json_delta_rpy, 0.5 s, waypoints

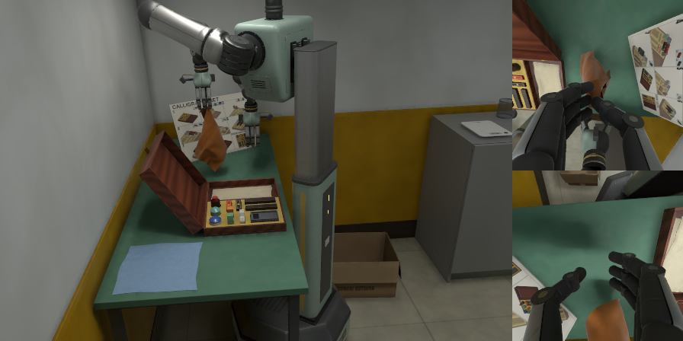R 257 -139 144, 1 0 -100, -57 82 0, 34, tips 0 -27 145, 23 25 146, 0 25 147, -23 25 146. L 419 -22 329, -1 0 -100, 56 -83 -1, 0, tips 0 -1 142, 23 -14 147, 0 -16 148, -23 -14 146. Base. Camera -717 1428 858, 47 -77 -42, -86 -51 -4

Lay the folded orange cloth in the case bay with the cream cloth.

{"right": {"position": {"x": 8.8, "y": 0.5, "z": 3.2}, "rotation": {"roll": 3.2, "pitch": -1.4, "yaw": 3.7}, "grip": 0.18, "thumb": {"thumb_x": 0.0, "thumb_y": 6.2, "thumb_z": -1.2}, "index": {"index_x": 0.0, "index_y": -2.8, "index_z": -0.5}, "middle": {"middle_x": 0.0, "middle_y": -2.8, "middle_z": -0.5}, "ring": {"ring_x": 0.0, "ring_y": -2.8, "ring_z": -0.5}}, "left": {"position": {"x": -0.7, "y": -0.2, "z": -0.2}, "rotation": {"roll": 0.1, "pitch": 0.1, "yaw": -7.5}, "thumb": {"thumb_x": 0.0, "thumb_y": -13.4, "thumb_z": -8.8}, "index": {"index_x": 0.0, "index_y": 0.2, "index_z": -0.2}, "middle": {"middle_x": 0.0, "middle_y": 16.3, "middle_z": -5.9}, "ring": {"ring_x": 0.0, "ring_y": -0.2, "ring_z": 0.1}}, "base": {"forward": 0.2, "left": -0.1, "turn_left": 0.0}}
